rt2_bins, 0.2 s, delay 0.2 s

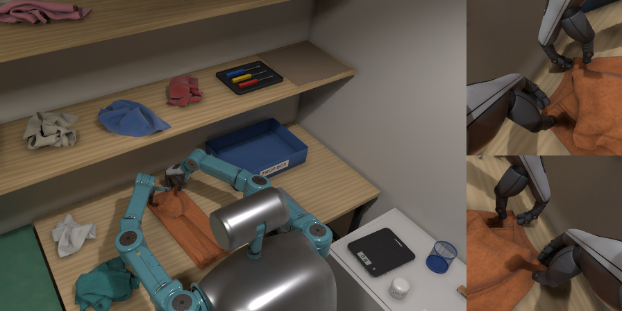R 757 -45 18, 1 0 -100, 88 48 0, 24, tips 15 28 125, 21 65 126, 4 67 125. L 746 77 17, 0 0 -100, -95 30 0, 24, tips 15 -27 124, 21 -66 125, 4 -67 125. Base. Camera -441 483 1311, 63 -43 -65, -54 -84 4

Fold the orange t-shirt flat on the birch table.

0 126 127 128 128 128 128 241 128 130 128 128 125 128 128 125 128 126 129 128 128 128 128 223 128 127 128 128 131 128 128 130 128 128 128 128
